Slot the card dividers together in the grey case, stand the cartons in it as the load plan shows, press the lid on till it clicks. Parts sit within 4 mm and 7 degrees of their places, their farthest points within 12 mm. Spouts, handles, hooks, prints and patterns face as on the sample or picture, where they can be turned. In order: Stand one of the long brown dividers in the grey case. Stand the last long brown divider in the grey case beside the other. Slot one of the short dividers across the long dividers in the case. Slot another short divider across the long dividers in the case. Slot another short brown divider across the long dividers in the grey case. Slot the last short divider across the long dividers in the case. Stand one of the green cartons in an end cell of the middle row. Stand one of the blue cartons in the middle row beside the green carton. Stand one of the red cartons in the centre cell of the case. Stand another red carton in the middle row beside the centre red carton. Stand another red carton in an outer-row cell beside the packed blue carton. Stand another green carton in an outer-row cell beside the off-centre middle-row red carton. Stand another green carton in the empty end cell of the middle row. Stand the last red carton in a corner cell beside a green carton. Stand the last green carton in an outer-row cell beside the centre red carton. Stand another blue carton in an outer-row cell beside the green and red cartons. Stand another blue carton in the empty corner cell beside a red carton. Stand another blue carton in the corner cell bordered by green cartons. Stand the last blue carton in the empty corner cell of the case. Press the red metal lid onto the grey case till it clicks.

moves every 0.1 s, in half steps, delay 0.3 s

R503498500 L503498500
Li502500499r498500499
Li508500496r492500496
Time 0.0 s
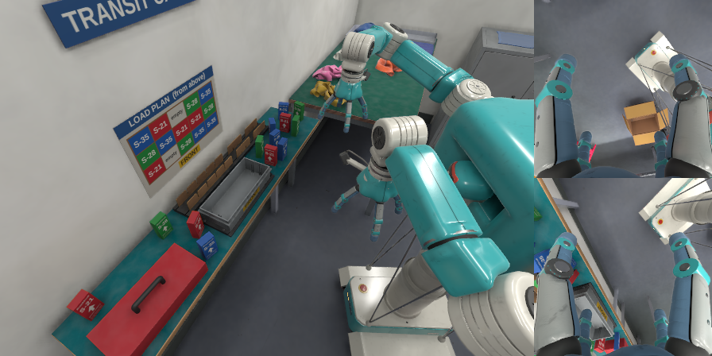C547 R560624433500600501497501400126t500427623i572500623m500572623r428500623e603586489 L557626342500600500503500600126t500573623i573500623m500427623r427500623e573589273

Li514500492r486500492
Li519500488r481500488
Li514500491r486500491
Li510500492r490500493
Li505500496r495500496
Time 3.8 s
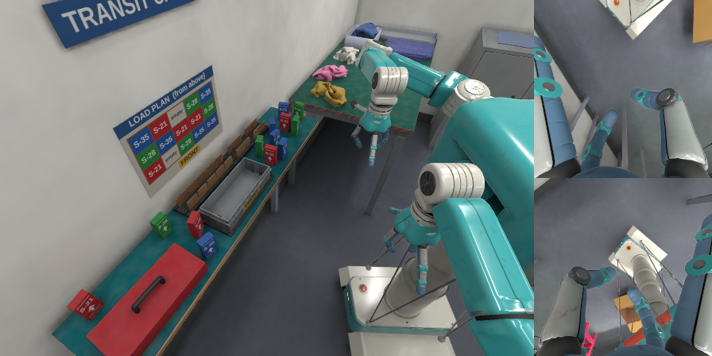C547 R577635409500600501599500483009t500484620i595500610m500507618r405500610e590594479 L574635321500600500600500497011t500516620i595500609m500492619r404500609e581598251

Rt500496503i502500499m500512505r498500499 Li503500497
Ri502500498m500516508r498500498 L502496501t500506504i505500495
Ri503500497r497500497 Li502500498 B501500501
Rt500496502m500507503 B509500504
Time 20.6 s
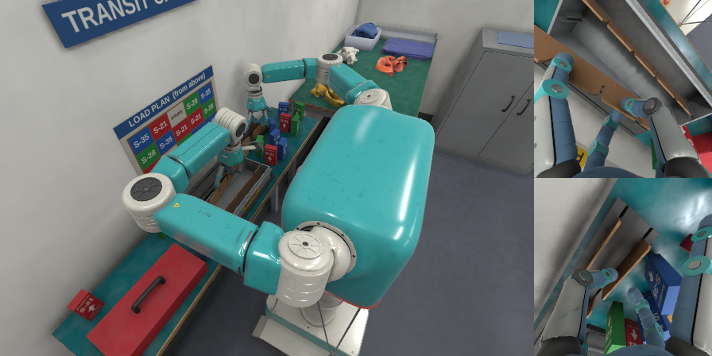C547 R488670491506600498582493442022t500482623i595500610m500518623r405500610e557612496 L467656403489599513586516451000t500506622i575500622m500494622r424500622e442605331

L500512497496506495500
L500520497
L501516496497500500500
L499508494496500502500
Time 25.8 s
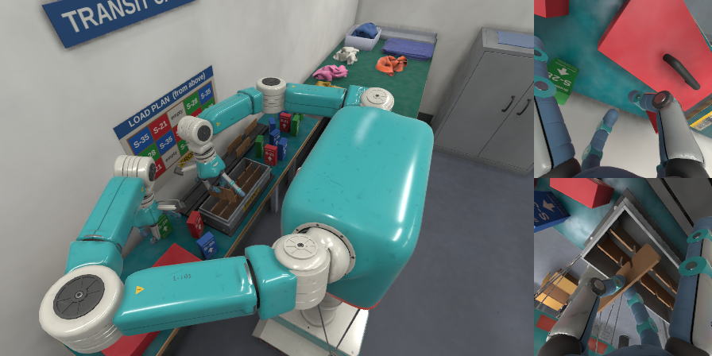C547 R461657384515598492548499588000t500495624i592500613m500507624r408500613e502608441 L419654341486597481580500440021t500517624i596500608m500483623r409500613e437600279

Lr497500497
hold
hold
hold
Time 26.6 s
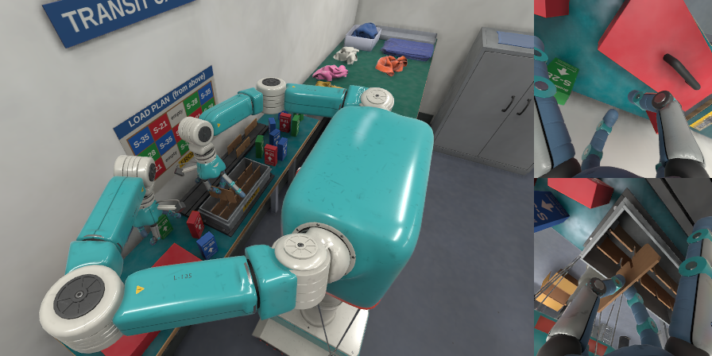C547 R461657384515599492548500588000t500495624i592500613m500507624r408500613e502608441 L419654341486597481580500440021t500517624i596500608m500483623r410500614e437600279

R501498498503502500500t500508495i499500501m500487492r501500501
R503498500506504499500t500512492i498500502m500480487r502500502
R503504500507504500500t500514491i496500503m500478485r504500503
R501516498t500514491i496500503r504500503
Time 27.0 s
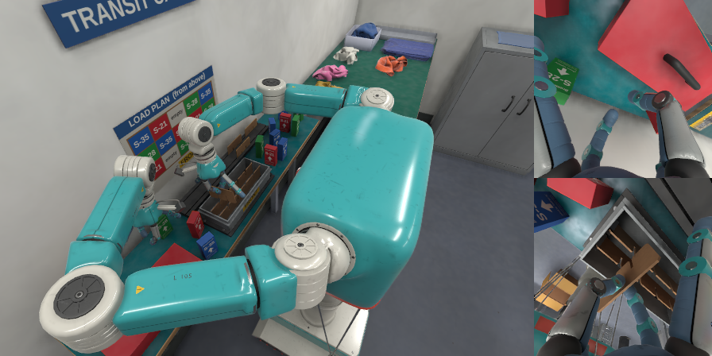C547 R461657384516599493549498587000t500495624i591500613m500506624r409500613e502608441 L419654341486597481580500440021t500517624i596500608m500483623r410500614e437600279

R498520499500500503500i496500503r504500503
R497512500501500506500i496500502
R502504501508500513500
R511506495513500524500
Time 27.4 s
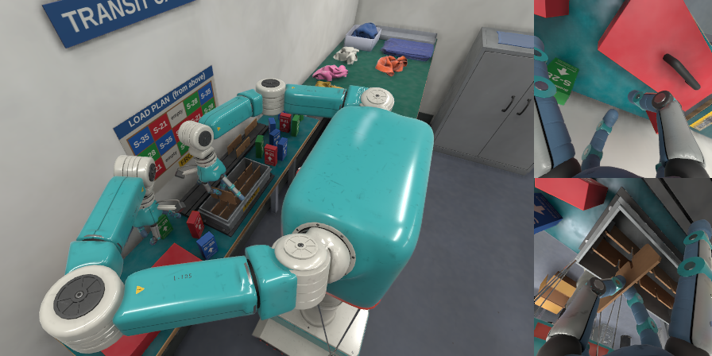C547 R461661384514599495550497586000t500495623i587500616m500506624r413500616e502609440 L419654341486597481580500440021t500517624i596500608m500483623r410500614e437600279

R515512493513500524500i495500503r501500501
R511522495
R505534496i494500503
R504548498
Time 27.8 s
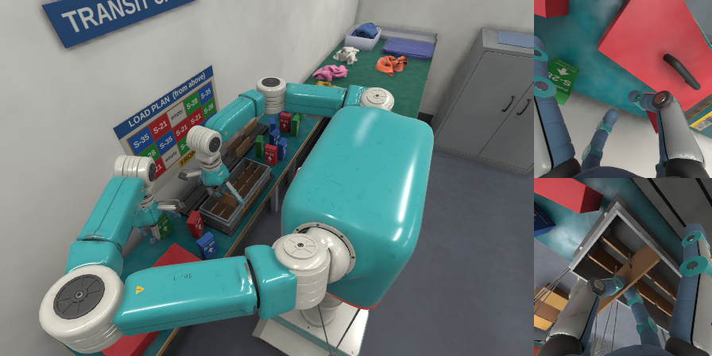C547 R462663383500600503551497586000t500495623i582500619m500506624r415500617e502608442 L419654341486597481580500440021t500517624i596500608m500483623r410500614e437600279

R503550500
R503542500i497500501
R501526498
R501510498
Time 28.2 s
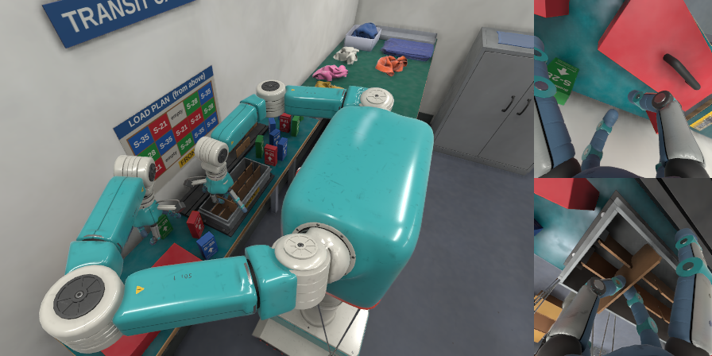C547 R463673383500600503551497586000t500496623i577500621m500506624r415500618e502613442 L419654341486597481580500440021t500517624i596500608m500483623r410500614e437600279

hold
hold
Rt500507496m500489494 Lt500506500m500494500
R501498498t500499500m500499500
Rt500498500m500501500
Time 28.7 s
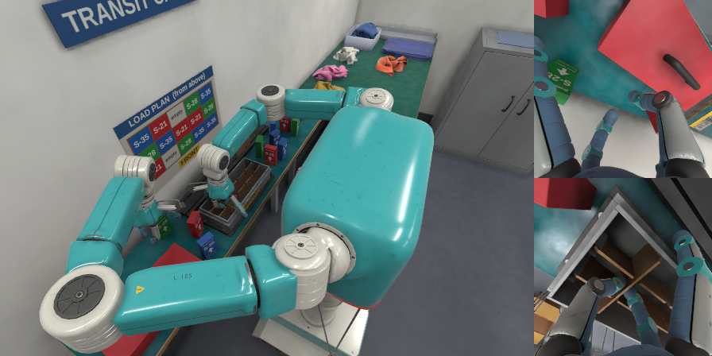C547 R463676383500600503551497586000t500496623i575500622m500506624r415500618e502615441 L419654341486597481580500440021t500517624i596500608m500483623r410500614e437600279

Rt500498500m500503500
Rt500497499m500504499
R502492501t500493499i506500497m500508499r497500498 L502498501
R503470500t500490500i511500494m500509500r494500496 L499498512
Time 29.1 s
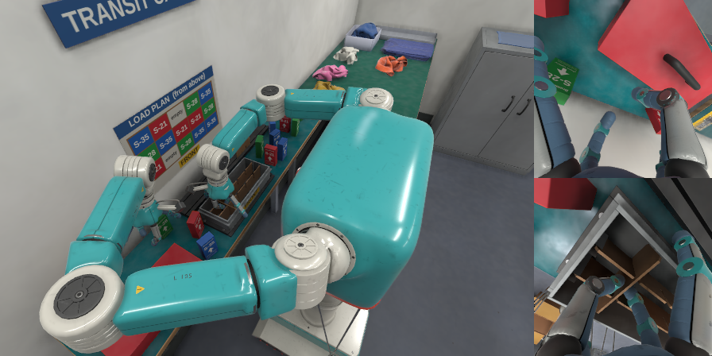C547 R463676383500600503551497586002t500493623i575500622m500508624r415500618e502615441 L419654341486597481580500440033t500523624i596500608m500477623r410500614e437600279

R502444501i515500491 L496498527
R504416512499494502500i513500492m500504500r496500497 L490496559502500501500
R507400529500486503500i510500493r497500497 L486498590
R513422568502472504500i506500495r497500497 L486508593
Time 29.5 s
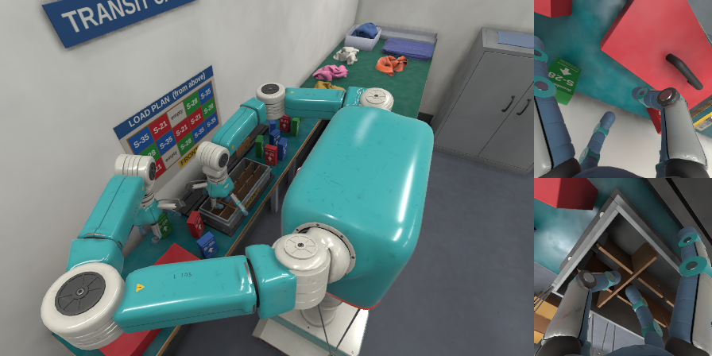C547 R463668383500600503550497587020t500483623i587500615m500517623r411500615e502612442 L418654345486597481580500440033t500523624i596500608m500477623r410500614e437600282

R521458605504456508500i504500497r496500497 L488520577500498500500
R524484627505448511500 L492526546
R523494631506446509500 L500524517
R524496629507444507500r497500497 L502514501
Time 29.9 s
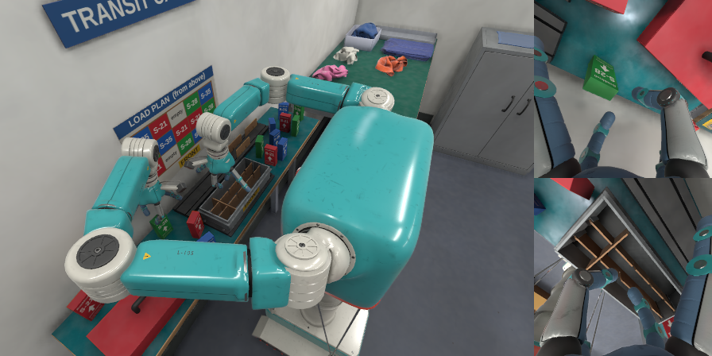C547 R465654401494600504527498596022t500482623i596500609m500517623r410500614e508603455 L414657363486597481581500441033t500523624i596500608m500477623r410500614e435603300

R524496629509444509500r497500497
R525498632510444510500r497500497
R525498632511444508500r498500498
R523498631514446508500r496500496
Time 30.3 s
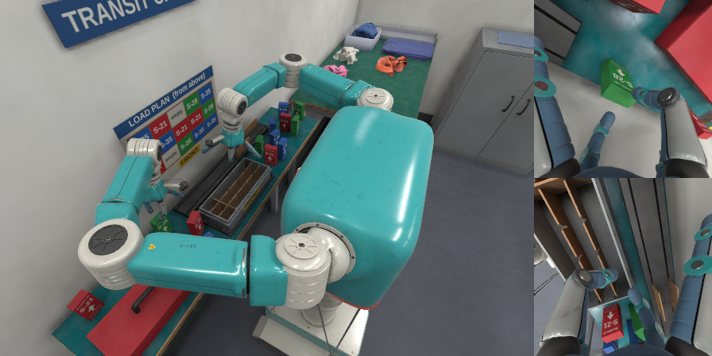C547 R470654430484599505485493599022t500482623i596500609m500518623r408500612e525602478 L414660364486597482581501441033t500523624i596500608m500477623r410500614e435605303

R523498631516446509500 L501498498
R525498632516444509500
R523498634516446509500
R523500631519446508500
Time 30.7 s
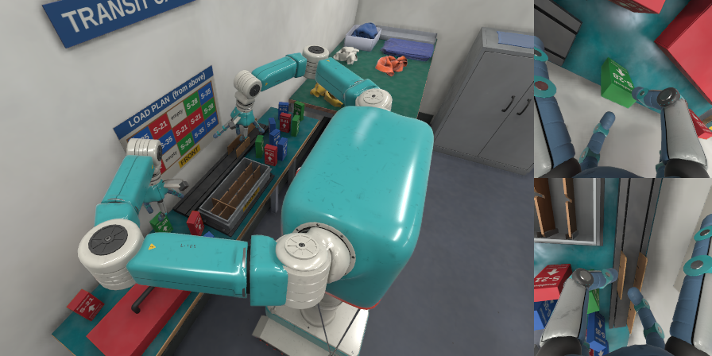C547 R474654459476597507448481583022t500482623i596500609m500518623r408500612e547602492 L414660364486597482581501441033t500523624i596500608m500477623r410500614e435605303

R522510625520448507500
R520540604518458505500
R515566576514468505500
R507564542508482503500
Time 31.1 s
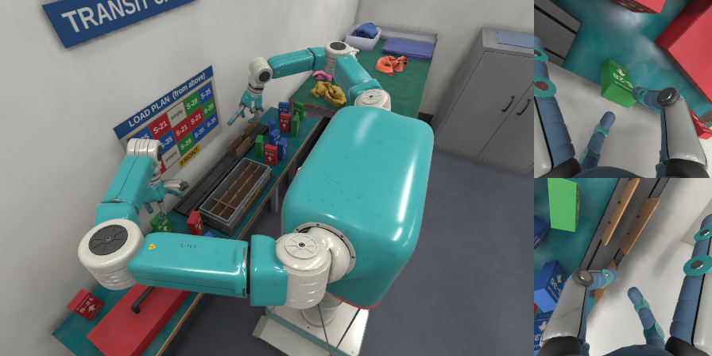C547 R478657488467594508422468554022t500482623i596500609m500518623r408500612e566602497 L414660364486597482581501441033t500523624i596500608m500477623r410500614e435605303

R502546514
R501522498
hold
hold
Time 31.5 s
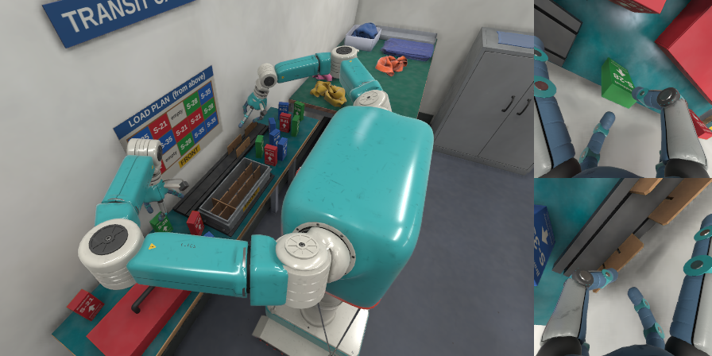C547 R480669496465593508417465544022t500482623i596500609m500518623r408500612e570608498 L414661364486597482581501441033t500523624i596500608m500477623r410500614e435605303

hold
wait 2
R502508501t500505500m500495500
R502518501
R500524503501498498500t500505500m500495500
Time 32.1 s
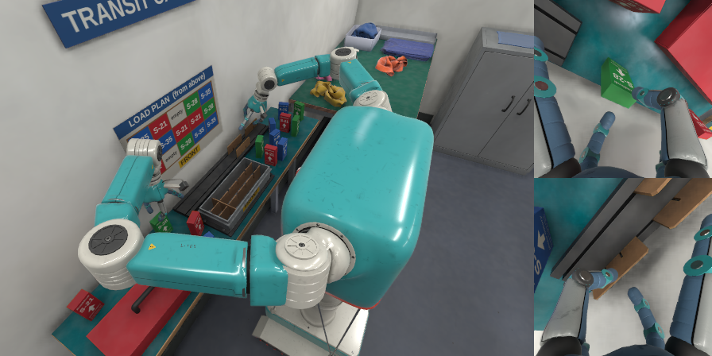C547 R480669495465593509417465544022t500482623i596500609m500518623r408500612e570608498 L414660364486597482581501441033t500523624i596500608m500477623r410500614e435605303

R500524503t500505500m500495500
R502514501t500505500m500495500
Rt500505500m500494500
R501498498t500505500m500494500
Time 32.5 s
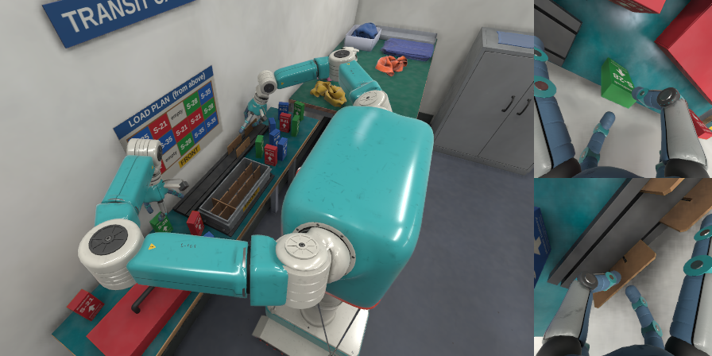C547 R480675496465593509417465543009t500489623i596500609m500512623r408500612e569611498 L414661364486597482581501441033t500523624i596500608m500477623r410500614e435605303

Rt500505500m500494500
R501496498t500503498m500495497
R501488498t500507495i498500501m500487491r498500498
R501458498t500511492i495500504m500481486r501500501
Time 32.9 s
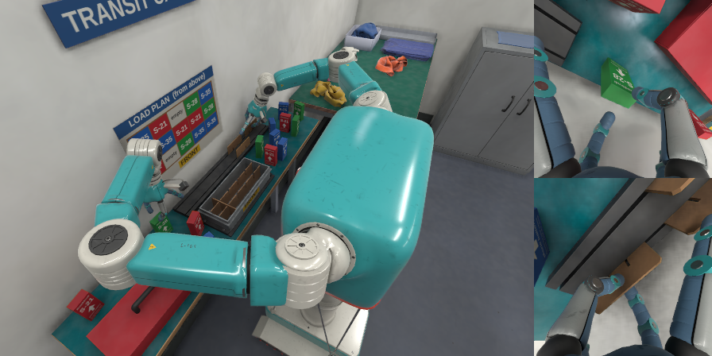C547 R479676496465593509417465543000t500494624i596500609m500508625r408500612e569611498 L414660364486597482581501441033t500523624i596500608m500477623r410500614e435605303

R502424497500502500500t500512492i495500504m500481486r503500503
R500400483496508499500t500512492i495500504m500481487r504500503
R497394459492516497500i495500504m500482488r504500503e486456495
R492422421489532492500i494500504r504500503e460464491
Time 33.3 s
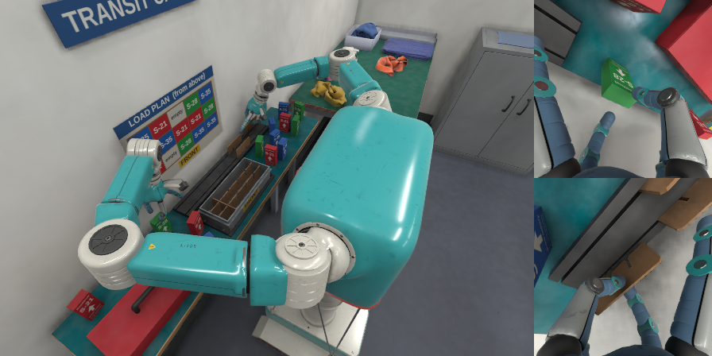C547 R480665495466593509417465545000t500495622i591500612m500505622r410500614e570607498 L414660364486597482581501441033t500523624i596500608m500477623r410500614e435605303

R485458389484546489500i494500504e438482488
R482484373482554487500i494500504e419496483
R484494369482558487500i494500503e414498476
R484498369485560487500
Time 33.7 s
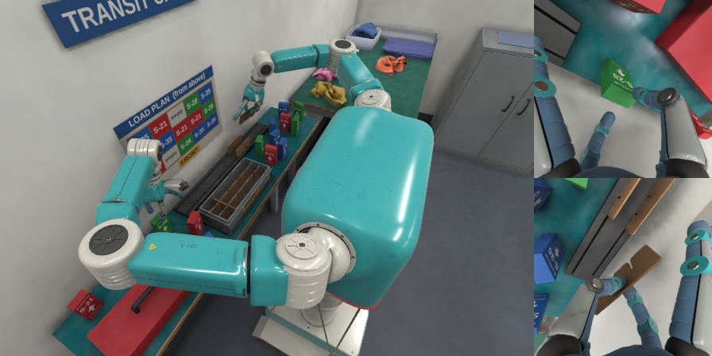C547 R477651476474596508431476568000t500495622i585500617m500505622r414500617e562600496 L414660364486597482581501441033t500523624i596500608m500477623r410500614e435605303

R484498369486560485500i496500502
R483496368488560486500i495500502m500483489
R483498368489560488500
R484498369492560487500
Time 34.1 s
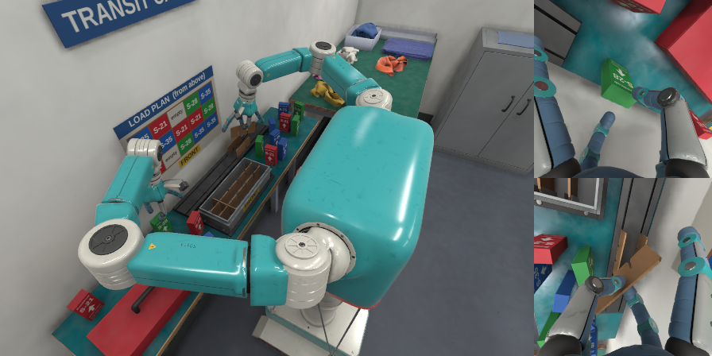C547 R474651448487599506466490594000t500495622i579500620m500505622r415500618e542600489 L414661364486597482581501441033t500523624i596500608m500477623r410500614e435605303

R484496369495560487500
R484496369496560485500
R485500372498560486500
R486508388501552488500
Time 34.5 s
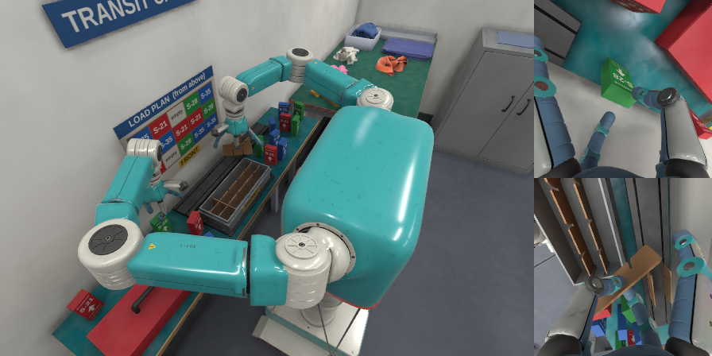C547 R470651419500600504510496599000t500495622i576500621m500506622r415500618e521600474 L414660364486597482581501441033t500523624i596500608m500477623r410500614e435605303

R490514410501542491500
R495522448499524494500
R498528482500510497500
R501520498
